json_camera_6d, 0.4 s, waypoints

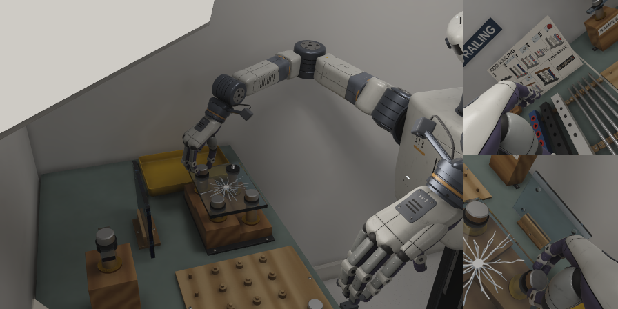R -81 35 1274, 0 86 51, -81 30 -51, 27, tips 15 25 124, 23 67 125, 6 67 125, -10 42 56, -22 41 51. L 207 162 637, -1 87 50, 96 -14 26, 96, tips 15 12 123, 21 -106 124, 4 -106 125, -13 -107 122, -28 -104 102. Base. Camera 1596, 0 -87 -50
{"right": {"position": [-0.081, 0.035, 1.274], "rotation": [0.591, 0.407, -0.696, -0.806, 0.301, -0.509], "gripper": 0.027, "thumb": [0.015, 0.025, 0.124], "index": [0.023, 0.067, 0.125], "middle": [0.006, 0.067, 0.125], "ring": [-0.010, 0.042, 0.056], "little": [-0.022, 0.041, 0.051]}, "left": {"position": [0.207, 0.162, 0.637], "rotation": [-0.296, -0.480, 0.826, 0.955, -0.144, 0.259], "gripper": 0.096, "thumb": [0.015, 0.012, 0.123], "index": [0.021, -0.106, 0.124], "middle": [0.004, -0.106, 0.125], "ring": [-0.013, -0.107, 0.122], "little": [-0.028, -0.104, 0.102]}, "base": [0.000, 0.000, 0.000]}

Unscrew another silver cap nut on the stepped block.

{"right": {"position": [-0.083, 0.035, 1.274], "rotation": [0.981, 0.101, -0.163, -0.192, 0.496, -0.847], "gripper": 0.011, "thumb": [0.015, 0.043, 0.119], "index": [0.022, 0.060, 0.123], "middle": [0.006, 0.060, 0.123], "ring": [-0.010, 0.042, 0.056], "little": [-0.021, 0.042, 0.051]}, "left": {"position": [0.207, 0.163, 0.637], "rotation": [-0.296, -0.481, 0.826, 0.955, -0.144, 0.258], "gripper": 0.096, "thumb": [0.015, 0.012, 0.123], "index": [0.021, -0.106, 0.124], "middle": [0.004, -0.106, 0.125], "ring": [-0.013, -0.107, 0.122], "little": [-0.028, -0.104, 0.102]}, "base": [0.000, 0.000, 0.000]}
